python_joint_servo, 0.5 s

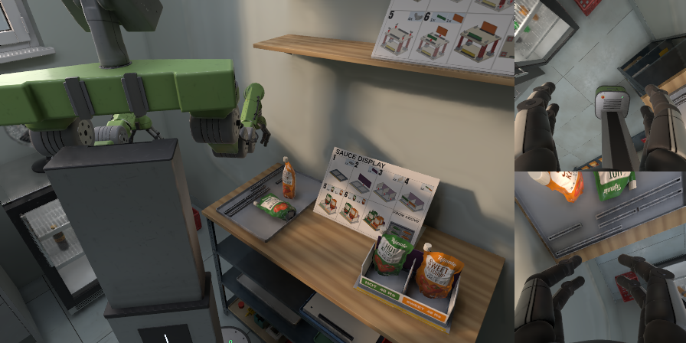R joints 13 45 8 58 124 143 -1, 643 -335 221, 0 0 -100, -37 93 0, 52, tips 19 -34 147, 18 34 146, -18 34 146, -18 -33 147. L joints -3 20 67 23 125 141 -142, 611 170 276, 0 0 -100, 0 -100 0, 126, tips 18 74 147, 18 -74 147, -18 -74 147, -18 74 147. Torso joints 827. Base. Camera -693 -266 931, 84 -4 -54, -8 -100 -5
right.servo_j([0.236, 0.780, 0.142, 1.012, 2.157, 2.494, -0.021])
right.gripper.move(0.052)
right.move_thumb(0.019, -0.034, 0.147)
right.move_index(0.018, 0.034, 0.146)
right.move_middle(-0.018, 0.034, 0.146)
right.move_ring(-0.018, -0.033, 0.147)
left.servo_j([-0.047, 0.341, 1.174, 0.398, 2.189, 2.460, -2.478])
left.gripper.move(0.126)
left.move_thumb(0.018, 0.074, 0.147)
left.move_index(0.018, -0.074, 0.147)
left.move_middle(-0.018, -0.074, 0.147)
left.move_ring(-0.018, 0.074, 0.147)
torso.move(0.827)
base.move(0.000, 0.000, 0.000)

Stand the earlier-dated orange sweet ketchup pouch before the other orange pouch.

right.servo_j([0.225, 0.817, 0.112, 0.979, 2.184, 2.452, 0.018])
right.move_index(0.018, 0.033, 0.147)
right.move_middle(-0.018, 0.034, 0.147)
right.move_ring(-0.018, -0.034, 0.147)
left.servo_j([-0.038, 0.385, 1.120, 0.390, 2.209, 2.436, -2.468])
base.move(-0.072, -0.025, -0.179)
